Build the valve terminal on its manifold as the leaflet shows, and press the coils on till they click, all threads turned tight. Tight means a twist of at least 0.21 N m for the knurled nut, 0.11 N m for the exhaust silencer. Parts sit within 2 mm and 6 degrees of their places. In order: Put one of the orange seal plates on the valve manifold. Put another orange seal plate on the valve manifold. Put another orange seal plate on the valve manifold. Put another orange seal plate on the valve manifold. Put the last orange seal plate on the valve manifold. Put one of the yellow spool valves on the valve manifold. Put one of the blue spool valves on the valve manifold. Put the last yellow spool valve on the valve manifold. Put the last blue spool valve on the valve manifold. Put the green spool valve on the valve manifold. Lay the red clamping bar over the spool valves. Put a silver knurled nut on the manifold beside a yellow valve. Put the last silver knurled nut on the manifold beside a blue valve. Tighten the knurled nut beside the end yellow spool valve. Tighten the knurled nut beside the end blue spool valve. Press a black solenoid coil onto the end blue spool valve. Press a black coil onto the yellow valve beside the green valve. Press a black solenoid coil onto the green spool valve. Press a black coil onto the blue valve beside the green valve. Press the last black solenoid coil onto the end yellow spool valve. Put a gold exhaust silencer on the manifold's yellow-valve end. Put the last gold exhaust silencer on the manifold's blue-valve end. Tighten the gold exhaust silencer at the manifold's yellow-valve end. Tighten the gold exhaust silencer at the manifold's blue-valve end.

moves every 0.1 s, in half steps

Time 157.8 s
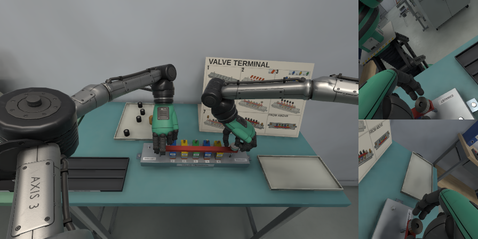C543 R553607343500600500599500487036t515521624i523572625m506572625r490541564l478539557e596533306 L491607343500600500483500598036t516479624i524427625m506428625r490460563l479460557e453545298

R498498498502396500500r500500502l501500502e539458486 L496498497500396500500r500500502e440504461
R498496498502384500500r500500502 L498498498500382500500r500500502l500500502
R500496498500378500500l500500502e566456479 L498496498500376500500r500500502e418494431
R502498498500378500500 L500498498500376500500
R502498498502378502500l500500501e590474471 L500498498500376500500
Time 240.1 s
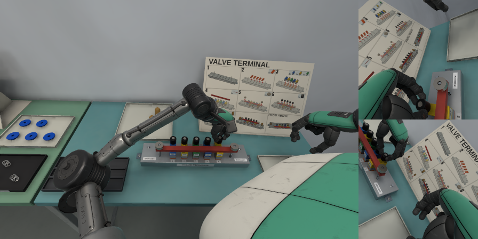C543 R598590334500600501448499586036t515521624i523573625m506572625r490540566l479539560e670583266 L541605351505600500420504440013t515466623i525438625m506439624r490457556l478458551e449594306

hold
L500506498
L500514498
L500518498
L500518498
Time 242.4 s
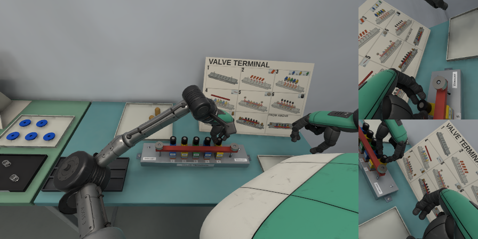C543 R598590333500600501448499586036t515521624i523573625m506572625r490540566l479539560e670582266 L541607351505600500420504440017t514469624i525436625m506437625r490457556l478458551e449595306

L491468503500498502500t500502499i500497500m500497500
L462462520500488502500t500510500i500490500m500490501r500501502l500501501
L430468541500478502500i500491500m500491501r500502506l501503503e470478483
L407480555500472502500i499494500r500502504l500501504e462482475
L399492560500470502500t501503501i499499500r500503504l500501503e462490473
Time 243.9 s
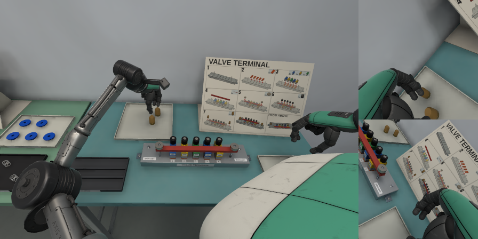C543 R598590334500600501448499586036t515521624i523573625m506572625r490540566l479539560e670583266 L479604387501600499472499404036t515479625i524428625m506428625r490460566l479461559e436590296

L478510512502492502500
hold
hold
hold
hold
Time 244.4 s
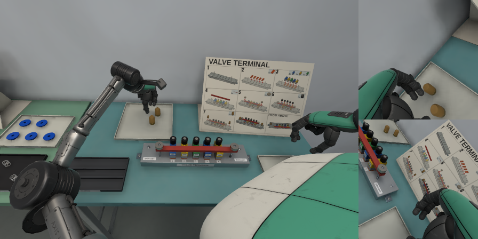C543 R598590333500600501448499586036t515521624i523573625m506572625r490540566l479539560e670582266 L476606389500600500476500403036t515479625i524428625m506428625r490460566l479461559e436590296

hold
hold
L500498498
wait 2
L500498500
hold
L502512500
L506538501
L508556501
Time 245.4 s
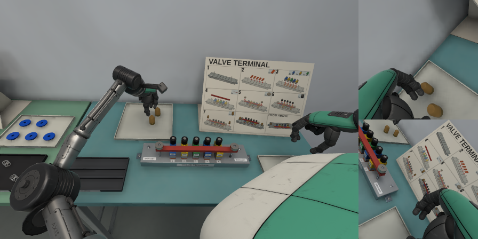C543 R598590333500600501448499586036t515521624i523573625m506572625r490540566l479539560e670582266 L476609389500600500476500403036t515479625i524428625m506428625r490460566l479461559e435591295

L504558501
L502548500
L500534500
L500520500
hold
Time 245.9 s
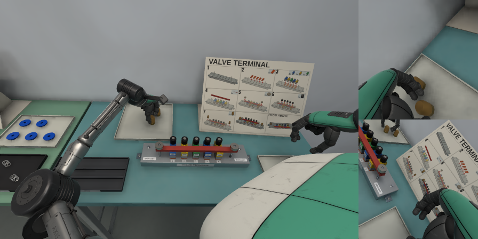C543 R598590333500600501448499586036t515521624i523573625m506572625r490540566l479539560e670582266 L477620389500600500476500403036t515479625i524428625m506428625r490460566l479461559e435596294

hold
hold
Lt500494500i500505500m500505500
Li500511500m500511500
Lt500494500
Lt500495500i500505500m500505500
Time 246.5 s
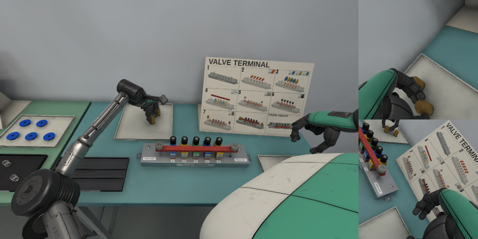C543 R598590333500600501448499586036t515521624i523573625m506572625r490540566l479539560e670582266 L477620389500600500476500403022t515474625i524437626m506437625r490460566l479461559e435596294

Lt500498500i500502500m500502500
Lt500492498i499503499m500503499r500500499
Lt501484495i499508497m499507497r500500497l500500497
Lt502480493i498510496m499509495
Lt501482494i499509497m499509496r500500497l501500497
L500498498t501481494i498511497m500510496r500500497l501499498
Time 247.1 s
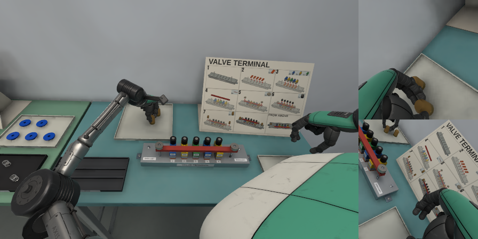C543 R598590334500600501448499586036t515521624i523573625m506572625r490540566l479539560e670582266 L477620389500600500476500403017t515470624i524438625m506438624r490460563l479461556e435596294

L500486498t502480494r500500497l501499498
L502464498m500510496r500500497l500500498
L526448488500512498500r500500497l500500498
L568448471500532498500t501482494l500500498e510482514
L600458458500546500500t501483495i499510497m500509497r500499497l500499498e515486519
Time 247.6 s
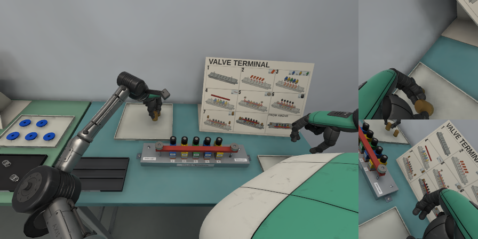C543 R598590334500600501448499586036t515521624i523573625m506572625r490540566l479539560e670582266 L481613388501600500470500405017t515470624i523439625m506438625r491460559l479460554e436593295

L618468451500550500500t501484495i499509497m500508497l500499498
L622476448500552500500t501485495
L622482448500552500500t501486496i498508497r499499499l500499499
L620484447500552500500m500507497
L622488448500552498500i499507498r499498499
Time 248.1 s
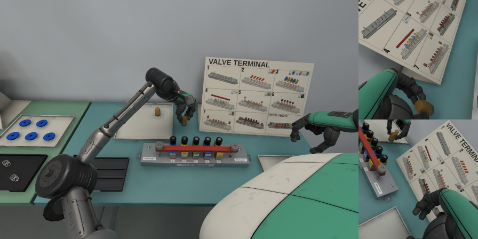C543 R598590334500600501448499586036t515521624i523573625m506572625r490540566l479539560e670583266 L511607375500600500431500427017t515471624i524439625m506439625r490459557l478459551e444593303

L622490448500552498500e554498538
L622494448498552500500e562496539
L622496450498552500500e571496538
L622502448500552498500
L614506452500548498500
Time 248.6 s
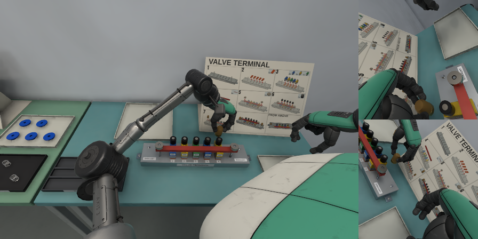C543 R598590334500600501448499586036t515521624i523573625m506572625r490540566l479539560e670583266 L547605360500600500404500471017t515471624i524439625m507439625r490458556l478458551e461593313

L598512458500542498500
L572518468500532498500t502487497
L542526481500520498500
L517522493500510500500
L505510497
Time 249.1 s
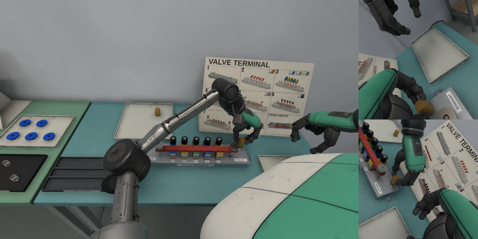C543 R598590333500600501448499586036t515521624i523573625m506572625r490540566l479539560e670583266 L563610354500600500400500496017t516471624i524439625m507439625r490458556l478458551e474595316

Lm499506498
hold
Lt501488497i498506498
L500500500498500498500m500505498
L502504500496500497500
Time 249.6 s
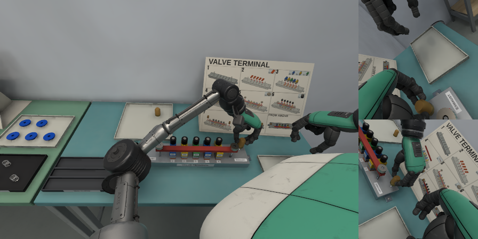C543 R598590333500600501448499586036t515521624i523573625m506572625r490540566l479539560e670583266 L563611353500600500400500497018t516471624i524439625m506439625r490458556l478458551e474595316

L504506501
L504508499
L500508498
L498508498
L498508500
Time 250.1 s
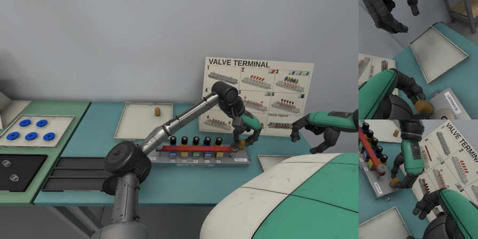C543 R598590333500600501448499586036t515521624i523573625m506572625r490540566l479539560e670583266 L564613353501600498400501497018t516471624i524439625m506439625r490458556l478458551e474597316

L500508500
L500506500
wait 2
Lt500494499i500503499m500503499
L500502502t500501500i500501500m500500501
Li500499500m500499500
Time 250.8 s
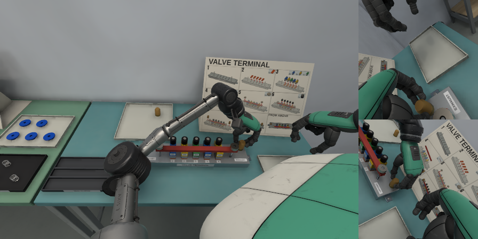C543 R598590333500600501448499586036t515521624i523573625m506572625r490540566l479539560e670583266 L564614353501600498400501497019t516472625i524438625m506439625r490458556l478458551e474597316

L500498502
L500478502500496500500
L493456503500490500500t500501500i500499500m500498500
L467444517500464500500t500507500i499491500m500491500r500501502l500501501e470466497
L437448534500436502500t499507500i500490500m500490500r501503503l500500503e443464488
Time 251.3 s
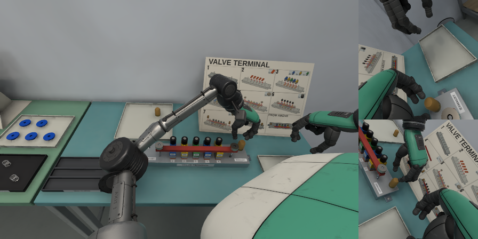C543 R598590334500600501448499586036t515521624i523573625m506572625r490540566l479539560e670583266 L561607355501600498401501485024t516474625i524435626m506435625r490458556l478458551e472593316

L415462548500418502500t499505500r500502506l500501503e430470482
L405478555500414500500i500498500r500501504l501502506e433480478
L403488559500412500500r500500503e439482475
L403490557500412502500t500499500r500500502l500500503
L401496556500414502500r500500502l500500502
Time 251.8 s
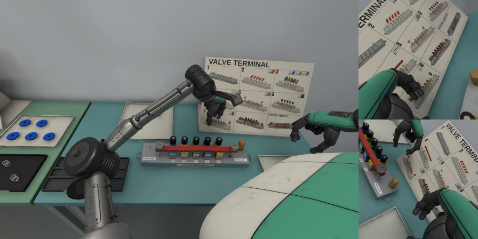C543 R598590334500600501448499586036t515521624i523573625m506572625r490540566l479539560e670582266 L537600369502600499439500421036t515479625i523428626m506428625r490460562l479461558e455587310

L401500556500414502500r500500502
L401502558499412504500r500500502
L402504561499412504500r500500502
L403506559499412504500l500500501
L403508559499412504500e515482509
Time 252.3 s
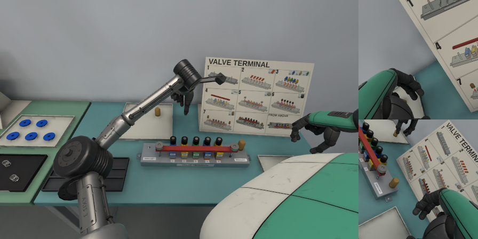C543 R598590333500600501448499586036t515521624i523573625m506572625r490540566l479539560e670582266 L509601385502600500520499402036t515479625i523428626m506428625r490460566l478461559e452584309

L403510557500414502500e520480512
L403512559500414502500
L408512553499418504500
L417514549497426504500
L437516538498440502500
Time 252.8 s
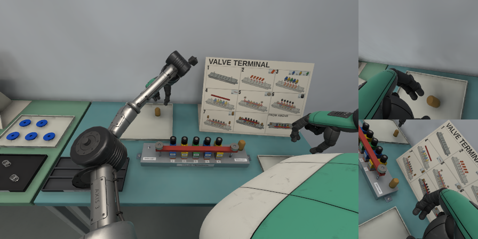C543 R598590333500600501448499586036t515521624i523573625m506572625r490540566l479539560e670583266 L485604399502600500579499439035t515478625i523428626m506428625r490460566l478461560e461581313

L457516527500456502500
L477512514500476502500
hold
hold
hold
